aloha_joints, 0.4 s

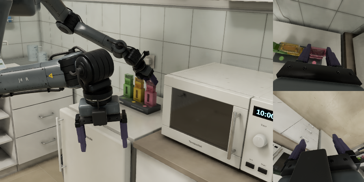R joints -22 -5 24 130 37 -108 40, 253 -388 252, 10 7 -99, -98 16 -9, 94. L joints 30 42 -56 75 -6 -52 -90, 615 400 172, 60 35 -72, 51 -86 0, 51. Torso joints 710. Base. Camera 169 -1051 615, 23 92 -31, 97 -24 2
[0.520, 0.732, -0.975, 1.300, -0.111, -0.906, -1.572, 0.54, -0.388, -0.082, 0.414, 2.275, 0.651, -1.887, 0.691, 1.00, 0.710, 0.000, 0.000, 0.000]

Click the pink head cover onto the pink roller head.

[0.521, 0.743, -0.950, 1.325, -0.156, -0.922, -1.562, 0.43, -0.388, -0.080, 0.413, 2.277, 0.651, -1.890, 0.694, 1.00, 0.709, 0.000, 0.000, 0.000]
